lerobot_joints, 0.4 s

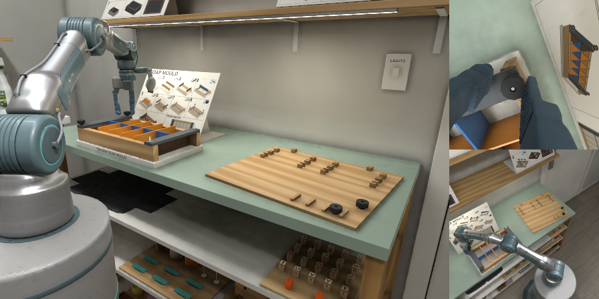R joints -20 52 50 0 78 166, 708 246 98, 0 -1 -100, 57 -82 0, 38. Torso joints 104. Base. Camera -398 -600 359, 89 34 -30, 35 -93 1
{"j1.pos": -20.0, "j2.pos": 51.9, "j3.pos": 50.3, "j4.pos": -0.3, "j5.pos": 77.9, "j6.pos": 165.5, "grip.pos": 42, "t1.pos": 104.2, "forward.pos": 0.0, "left.pos": 0.0, "turn_left.pos": 0.0}

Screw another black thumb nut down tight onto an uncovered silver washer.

{"j1.pos": -20.0, "j2.pos": 52.7, "j3.pos": 48.8, "j4.pos": -0.3, "j5.pos": 78.2, "j6.pos": 146.6, "grip.pos": 42, "t1.pos": 104.1, "forward.pos": 0.0, "left.pos": 0.0, "turn_left.pos": 0.0}
